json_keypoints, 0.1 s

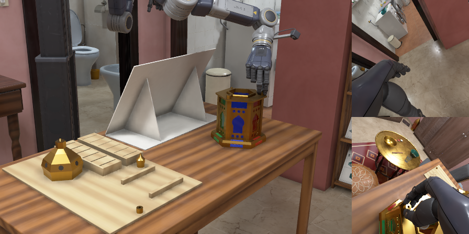R 600 -276 177, 0 -1 -100, -28 -96 0, 6, tips 14 35 124, 24 55 126, 6 57 125, -10 43 56, -22 42 51. L 243 549 355, 0 0 -100, -50 -86 0, 96, tips 15 12 123, 21 -106 124, 4 -106 125, -13 -107 122, -28 -104 102. Base. Camera 283 -1621 553, 3 94 -33, 100 -3 1
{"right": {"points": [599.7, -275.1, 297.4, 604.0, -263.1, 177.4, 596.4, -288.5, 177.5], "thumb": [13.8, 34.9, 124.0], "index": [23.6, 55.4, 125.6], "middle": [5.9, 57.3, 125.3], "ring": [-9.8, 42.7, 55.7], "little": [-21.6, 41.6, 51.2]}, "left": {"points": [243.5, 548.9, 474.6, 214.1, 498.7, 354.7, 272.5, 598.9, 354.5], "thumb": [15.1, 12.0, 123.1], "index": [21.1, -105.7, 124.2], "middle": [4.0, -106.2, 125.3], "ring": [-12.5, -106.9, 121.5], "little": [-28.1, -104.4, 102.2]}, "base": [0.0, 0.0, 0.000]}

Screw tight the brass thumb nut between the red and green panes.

{"right": {"points": [601.1, -273.3, 298.7, 603.2, -264.4, 178.7, 597.8, -283.7, 178.8], "thumb": [14.8, 36.9, 124.0], "index": [23.6, 54.4, 125.6], "middle": [5.9, 56.3, 125.3], "ring": [-9.9, 42.9, 55.3], "little": [-21.0, 40.7, 52.0]}, "left": {"points": [244.1, 549.3, 474.4, 214.6, 499.1, 354.5, 273.0, 599.3, 354.3]}}
